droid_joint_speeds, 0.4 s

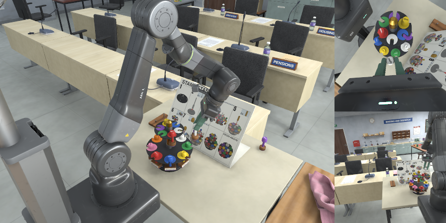R joints 9 34 89 17 78 -146, 447 -57 231, -29 33 -90, 75 66 0, 24. Torso joints 524. Base. Camera -223 -562 850, 59 59 -55, 70 -71 -2

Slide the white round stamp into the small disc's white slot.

[-0.08, -0.05, 0.10, 0.01, -0.05, 0.02, 1.00, 0.000, 0.000, 0.000, 0.000]
